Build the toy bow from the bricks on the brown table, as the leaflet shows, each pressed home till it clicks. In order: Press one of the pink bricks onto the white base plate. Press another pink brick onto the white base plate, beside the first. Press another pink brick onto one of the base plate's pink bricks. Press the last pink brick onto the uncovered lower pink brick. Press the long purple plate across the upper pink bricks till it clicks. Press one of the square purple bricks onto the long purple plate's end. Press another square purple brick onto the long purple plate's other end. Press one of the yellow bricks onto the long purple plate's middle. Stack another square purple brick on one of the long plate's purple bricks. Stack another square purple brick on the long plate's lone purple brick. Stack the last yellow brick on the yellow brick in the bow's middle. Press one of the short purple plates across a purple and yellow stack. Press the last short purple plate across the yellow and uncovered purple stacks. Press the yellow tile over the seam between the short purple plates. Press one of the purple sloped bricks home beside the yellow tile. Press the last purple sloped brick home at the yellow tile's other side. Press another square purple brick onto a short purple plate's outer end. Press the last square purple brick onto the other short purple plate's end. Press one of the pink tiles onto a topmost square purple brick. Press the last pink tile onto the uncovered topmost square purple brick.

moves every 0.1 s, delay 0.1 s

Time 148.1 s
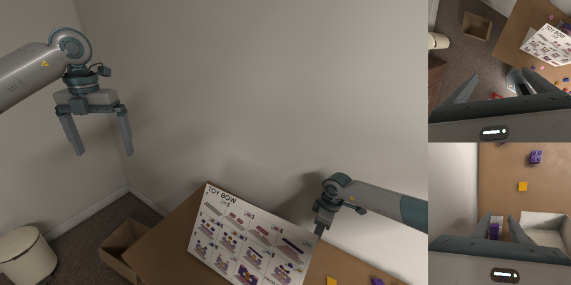C531 R603681365501600500437501423049e639591294 L425579363500600500600500498128e369548310

R559503433499507500500
R562506429500507500500e540479434
R564508427500508500500
R565511425500508500500
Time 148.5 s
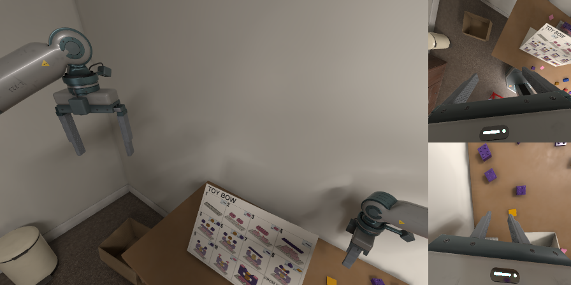C531 R622682343500600500431501428049e654586273 L425579364500600500600500498128e369548310

R565512425499508500500
R564514425499507500500
R563514427500507500500
R561514429500507500500
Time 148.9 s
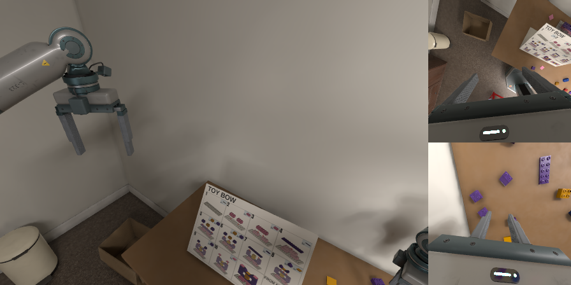C531 R644687319500600500425500434049e663577250 L425579364500600500600500498128e369548311

R560514431500507500500
R556514435500507500500
R552513440500506500500
R546512447500506500500
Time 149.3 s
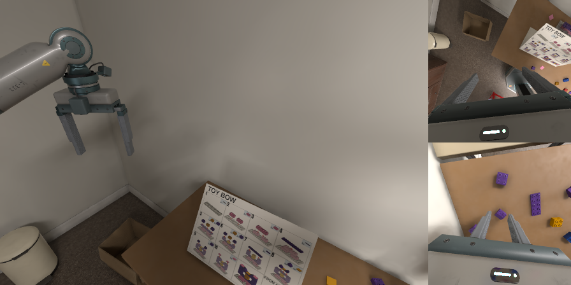C531 R663692297500600500420500440049e666569234 L425579364500600500600500498128e369548311

R540511454500505500500
R530509464
R521506474500502499500
R512503485
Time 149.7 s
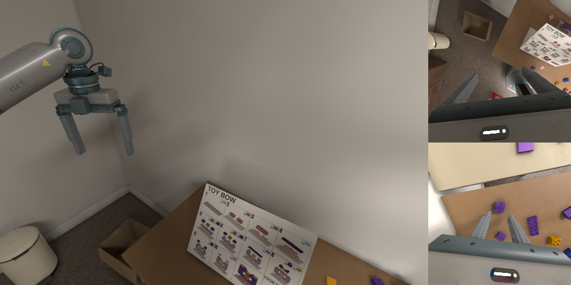C531 R676696282499600500417500444049e666564227 L424579364500600500600500498128e369548311

hold
hold
hold
hold
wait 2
